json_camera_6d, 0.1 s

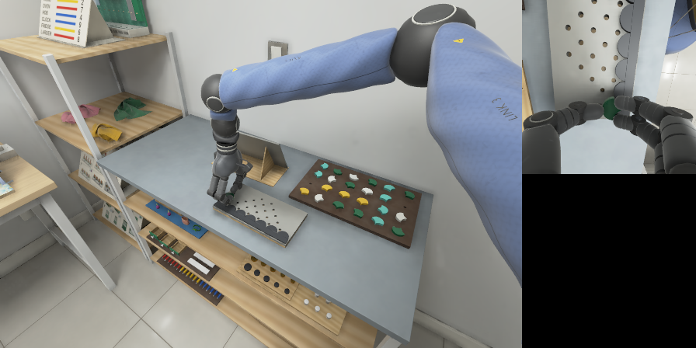R -104 72 837, -3 81 59, -55 48 -68, 14, tips 0 -19 158, 15 17 160, -15 18 160. Camera 629, 0 -78 -62
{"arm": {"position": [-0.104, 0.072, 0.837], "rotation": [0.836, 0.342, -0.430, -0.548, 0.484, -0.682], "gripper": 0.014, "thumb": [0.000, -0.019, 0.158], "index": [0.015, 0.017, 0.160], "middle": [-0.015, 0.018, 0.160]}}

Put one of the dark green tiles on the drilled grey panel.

{"arm": {"position": [-0.104, 0.073, 0.837], "rotation": [0.836, 0.342, -0.429, -0.548, 0.484, -0.682], "gripper": 0.000, "thumb": [0.000, -0.016, 0.157], "index": [0.015, 0.013, 0.158], "middle": [-0.015, 0.013, 0.157]}}
